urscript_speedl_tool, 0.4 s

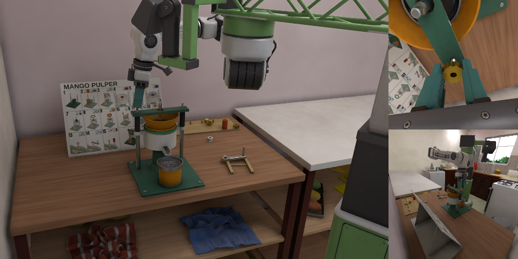R -182 428 1212, -15 99 -3, 16 0 -99, 28. Base. Camera 703, 2 40 92, 100 -4 0

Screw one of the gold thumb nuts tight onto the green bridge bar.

speedl(in_tool([0.002, 0.002, 0.011, 0.00, 0.00, 0.00]), a=5)
rq_move(255)
set_base([0.000, 0.000, 0.000])
